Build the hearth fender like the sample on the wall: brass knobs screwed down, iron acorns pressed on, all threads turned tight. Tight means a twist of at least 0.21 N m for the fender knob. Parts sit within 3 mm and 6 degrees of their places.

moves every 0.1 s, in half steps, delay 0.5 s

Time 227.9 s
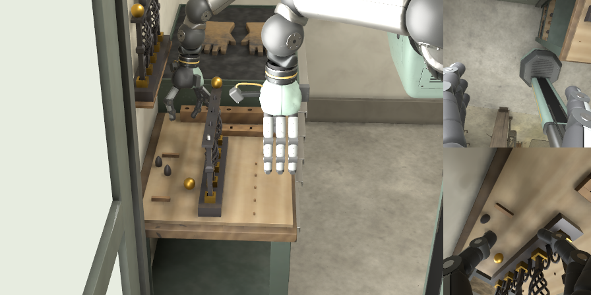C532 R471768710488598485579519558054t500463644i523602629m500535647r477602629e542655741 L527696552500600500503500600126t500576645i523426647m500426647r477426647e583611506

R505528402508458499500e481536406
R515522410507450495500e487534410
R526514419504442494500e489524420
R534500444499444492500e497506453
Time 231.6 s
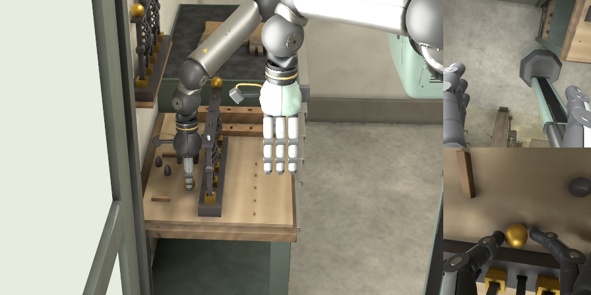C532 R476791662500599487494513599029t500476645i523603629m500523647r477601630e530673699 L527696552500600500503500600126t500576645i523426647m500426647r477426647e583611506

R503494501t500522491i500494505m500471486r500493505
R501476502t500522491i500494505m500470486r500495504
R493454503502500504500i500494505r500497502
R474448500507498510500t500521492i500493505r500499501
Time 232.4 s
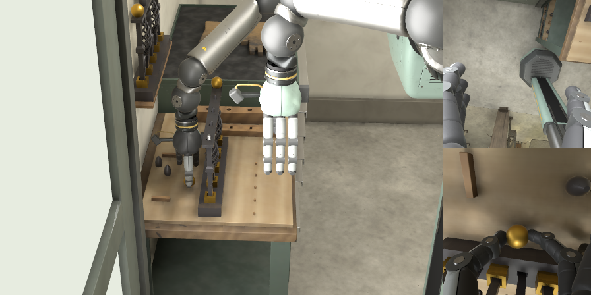C532 R475788662500599488494512599023t500479644i523595636m500520646r477591639e530671700 L526696552500600500503500600126t500576645i523426647m500426647r477426647e583611506

R506432445513460501500i500496502r500498501
R527418447508464492500i500495502
R539412459502472490500i500495502r500497502
R543406473498478490500i500495502r500497502
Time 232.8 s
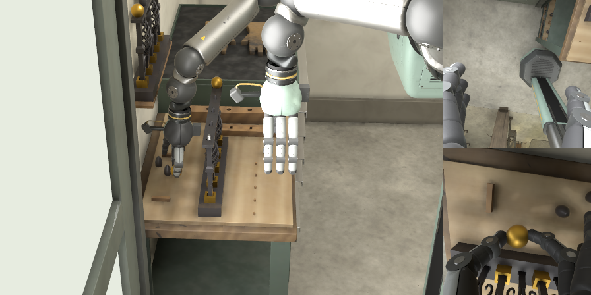C532 R467778659489599496482502598023t500479644i523588640m500520646r477589640e529665697 L527696552500600500503500600126t500576645i523426647m500426647r477426647e583611506

R543402483497482488500
R545404487494486487500i500497501r500499500
R548408485492486486500
R557414486493484488500
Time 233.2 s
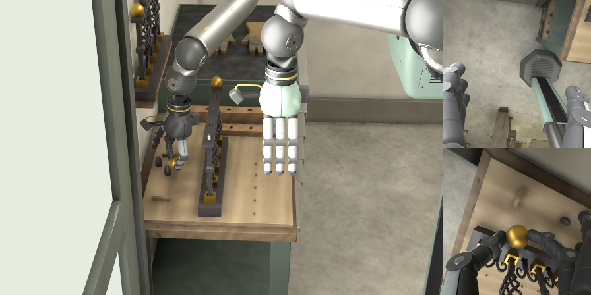C532 R468763647490600500455496589023t500479644i523582643m500520646r477587641e528655688 L527696551500600500503500600126t500576645i523426647m500426647r477426647e583611506

R566424486493484488500r500498501
R561450489493486490500r500496502
R546474495495490493500
R525492498
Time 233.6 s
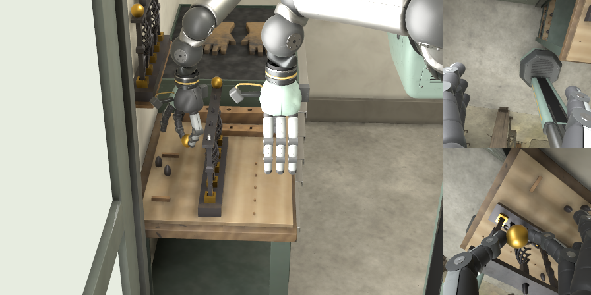C532 R478741642500600495443504582023t500479644i523578645m500520646r477584643e530637693 L527696552500600500503500600126t500576645i523426647m500426647r477426647e583610506

R507496501499498498500
hold
R503498501499500498500r500498500
hold
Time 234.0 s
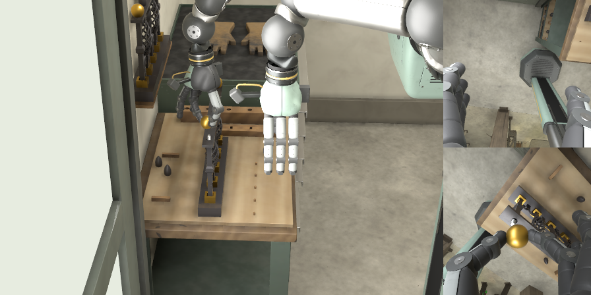C532 R490729638507599491435511575023t500479644i523577645m500520646r477581644e532629699 L527696552500600500503500600126t500576645i523426647m500426647r477426647e583611506

hold
hold
hold
R497512497
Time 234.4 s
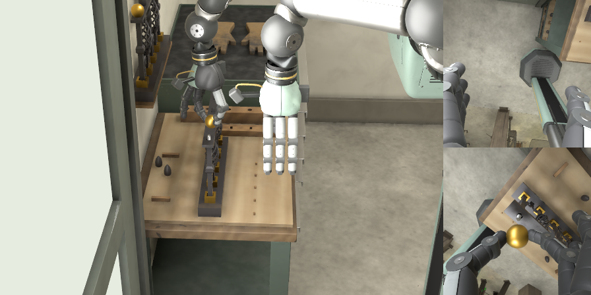C532 R491729638508599490434512574023t500479644i523577645m500520646r477579645e532629699 L526696552500600500503500600126t500576645i523426647m500426647r477426647e583611506

R492526491
R492526492
R499518498
R502514504
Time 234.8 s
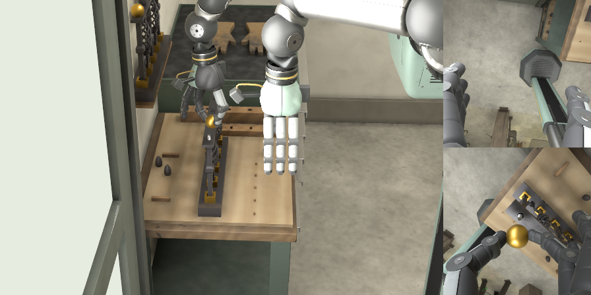C532 R491729638508599490435513575023t500479644i523577645m500520646r477578644e532629699 L527696552500600500503500600126t500576645i523426647m500426647r477426647e583611506

R504514505
R503508503
hold
hold
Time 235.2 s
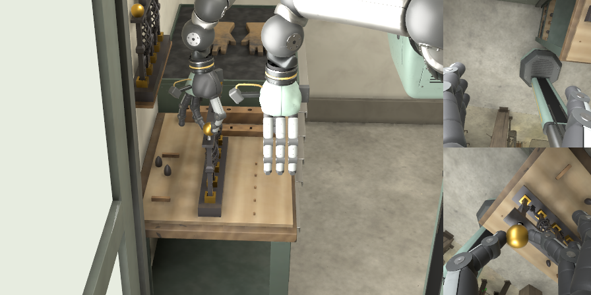C532 R489734636508599490435513574023t500479644i523577645m500520646r477578644e531632696 L526696551500600500503500600126t500576645i523426647m500426647r477426647e583611506

R501500502501498502500t500516494m500476490r500500501
R502500504501496502500t500505498m500491497r500500501
R503498503500494500500t500499500m500500501r500499500
R503500503501490502500m500501500r500499500
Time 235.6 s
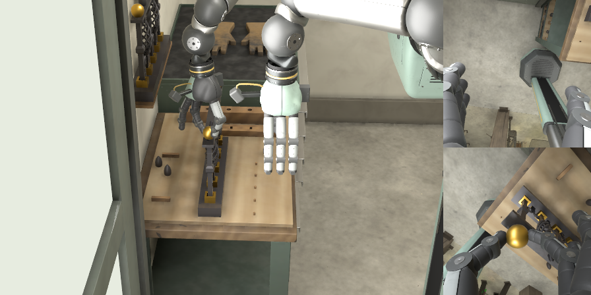C532 R489736636508599490435513574023t500479644i523577645m500520646r477578644e531634696 L527696552500600500503500600126t500576645i523426647m500426647r477426647e583611506

R503500503509474511500t500499500
R506500504517458519500m500500499
R505498502513458514500t500497500i500503499m500503500r500504498
R504498500506468504500t500495500i500510495m500505500r500511495
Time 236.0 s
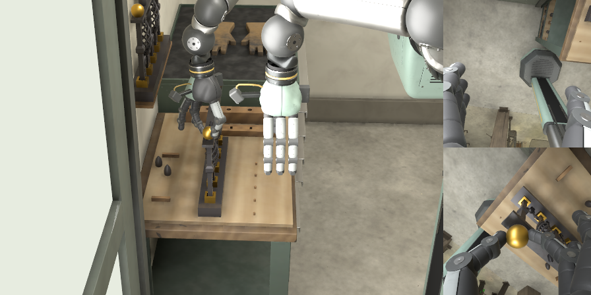C532 R489736636508599490433512573025t500478644i523577645m500521646r477579645e531633696 L527696551500600500503500600126t500576645i523426647m500426647r477426647e583611506

R502498504501482502500i500514493r500516491
R502498504i500514492r500516490
Ri500512492r500512491
Ri500511492r500509493
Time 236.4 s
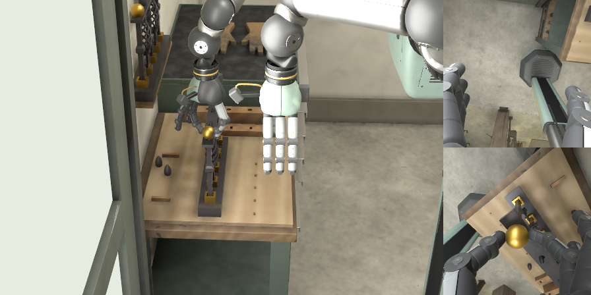C532 R490737637501600499418501557028t500476645i523577645m500523647r477578645e531630691 L526696552500600500503500600126t500576645i523426647m500426647r477426647e583611506

Rt500501500i500509493m500498500r500507495
R504498500500502500500t500505500m500495500
R503498503500504500500m500495500
R502500504500506500500t500505500m500495500
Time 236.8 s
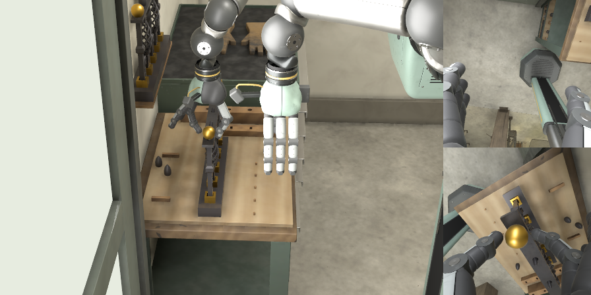C532 R489736637499600500412500547038t500472645i523594636m500527647r477596634e532628690 L526696552500600500503500600126t500576645i523426647m500426647r477426647e583610506

R502500504500506500500t500505500m500495500
R503500503500506500500t500502500m500495500
R503500503500514500500t500505498i500501499m500491497r500501499
R503500501500552500500t500517493i500498501m500474488r500498501
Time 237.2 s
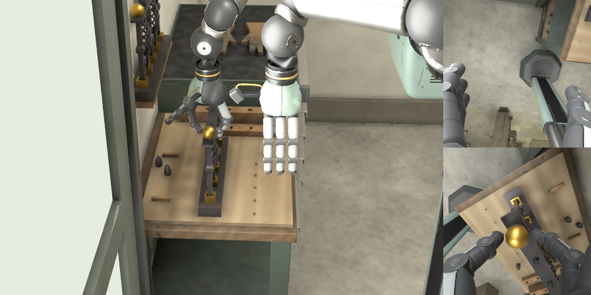C532 R490736636500600500412500548033t500474645i523602630m500524647r477602630e532628690 L527696551500600500503500600126t500576645i523426647m500426647r477426647e583611506

R503498501498594501500t500527487i500495504m500461477r500495504
R501498502498614501500t500529486i500494505m500458474r500493505
R502496504500616500500t500529486i500495504m500458474r500495504
R503496503501616502500i500496503r500497502
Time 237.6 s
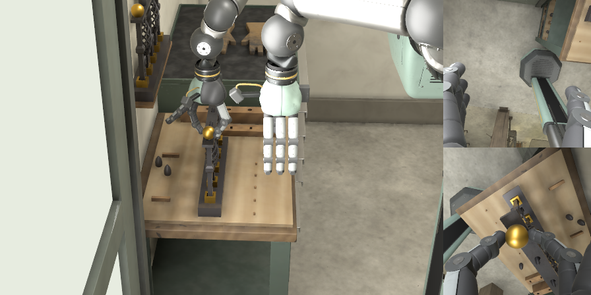C532 R490737637500600500415500552026t500477645i523601630m500521647r477601630e532629690 L527696552500600500503500600126t500576645i523426647m500426647r477426647e583610506

R503496501501618502500r500499501
R504496500500618500500i500497502e497514499
R504496500500618500500r500498501e500500496
R503496501500618500500e500498491
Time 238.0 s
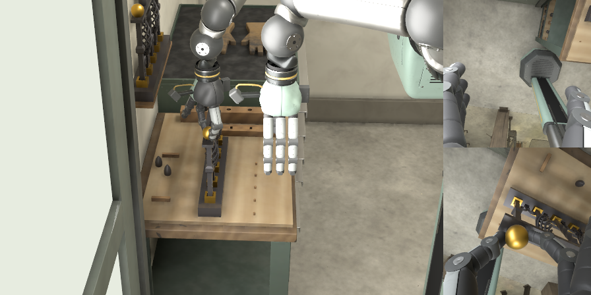C532 R490737637500600500477500597022t500479644i523593637m500519646r477591639e530636693 L526696552500600500503500600126t500576645i523426647m500426647r477426647e583611506

R503496501500616500500e501496493
R503496501501616502500i500498501r500497502e500500496
R503496503501616502500r500496502e499506498
R503496503498616501500e500498496
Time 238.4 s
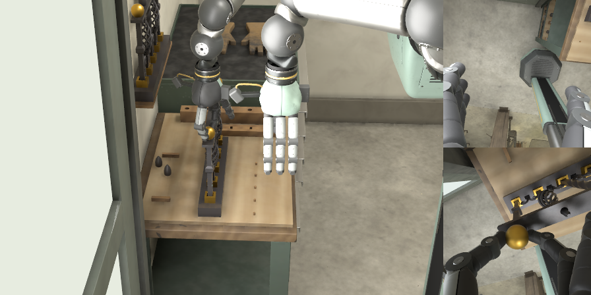C532 R490737637500600500552500586022t500479644i523590640m500519646r477590639e529639694 L526696552500600500503500600126t500576645i523426647m500426647r477426647e583610506

R503496501498616501500i500497502e500500496
R503496501500616500500i500497502r500497501e499502494
R503496501500618500500r500496502e499502494
R503496501500618500500i500499500r500496502e500502496
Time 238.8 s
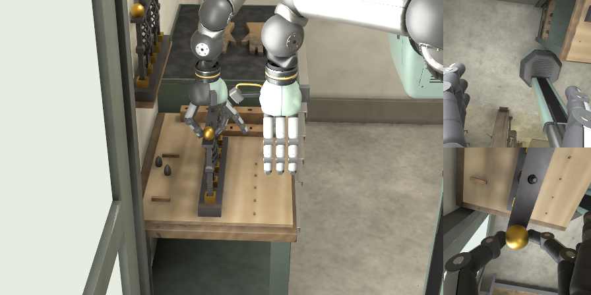C532 R490737636500600501600500504022t500479644i523587641m500519646r477586642e529639694 L527696552500600500503500600126t500576645i523426647m500426647r477426647e583610506

R503496501498618501500e500500496
R502496504498616501500e499500494
R502496504500616500500i500497501r500498501e500500496
R503496503500618500500e500500496
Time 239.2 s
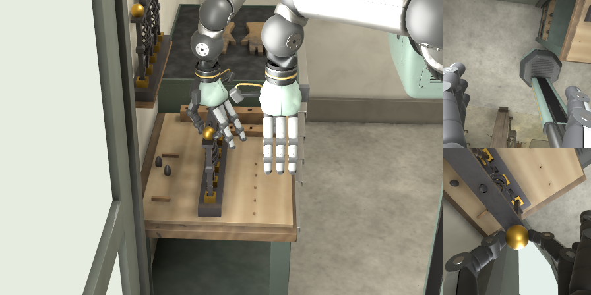C532 R490737636500600500568500426022t500479644i523585643m500519646r477582643e529639693 L526696552500600500503500600126t500576645i523426647m500426647r477426647e583610506

R503496503500618500500i500496502e499506498
R502496504498618501500i500496502e499504498
R502496504498618501500e499500494
R503496503500616500500e499506498
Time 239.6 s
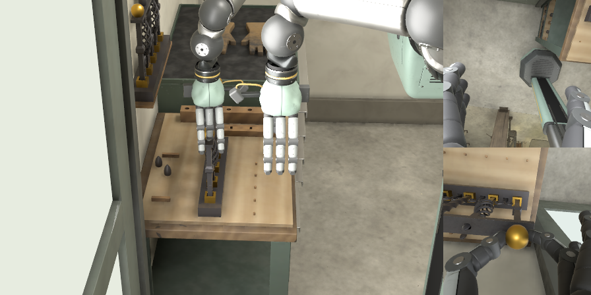C532 R489737636500600500497500400022t500479644i523584642m500519646r477579645e530639694 L527696552500600500503500600126t500576645i523426647m500426647r477426647e583611506

R503496501500610500500
R501496502499568503500
R503496503499524503500
R503496503
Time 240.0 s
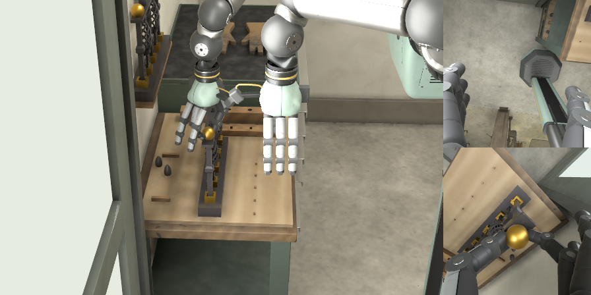C532 R489737636500600500415500447022t500479644i523579645m500519646r477578645e529639694 L527696552500600500503500600126t500576645i523426647m500426647r477426647e583611506

R503496503500500500500
hold
Rt500522491m500466483
R503494503500498500500t500508498m500487496
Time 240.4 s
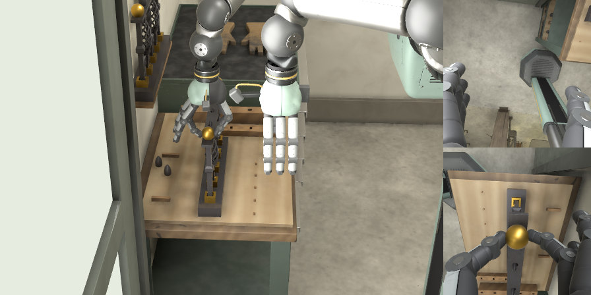C532 R489737636500600500400500497022t500479644i523578645m500519646r477578645e529642695 L526696552500600500503500600126t500576645i523426647m500426647r477426647e583610506

R503494503500496500500t500499500m500500501
R503494501500494500500m500500499
R503496501500486500500t500500499m500500499
R503498503500448500500t500500499m500500499e503482492
R503498503500406500500t500498500m500502500
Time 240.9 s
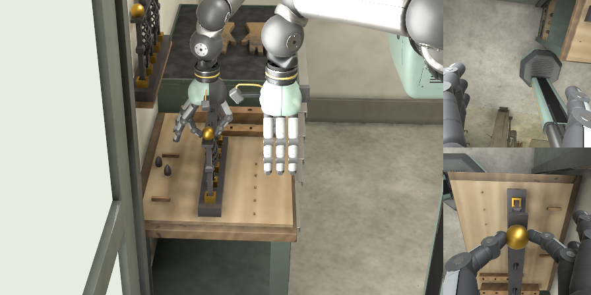C532 R489737636500600500400500497023t500479644i523578645m500519646r477578645e529642694 L527696552500600500503500600126t500576645i523426647m500426647r477426647e583611506

R503498503500388500500t500496500m500503500
R503500503500382500500t500496500m500503500e507468486
R503500503500380500500i500506497m500503500r500506497
R503498503500384500500t500499500i500514492r500514492
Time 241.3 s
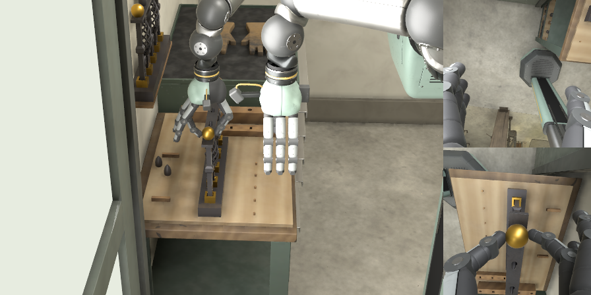C532 R489737636500600500400500491027t500476644i523578645m500522646r477578645e529641694 L527696552500600500503500600126t500576645i523426647m500426647r477426647e583611506

R505498502500382500500t500499501i500514492r500514492
R506498504500382500500i500513491r500513491e510468478
R504498505500384500500i500512491r500512491
R503498503500384500500i500510493r500509493
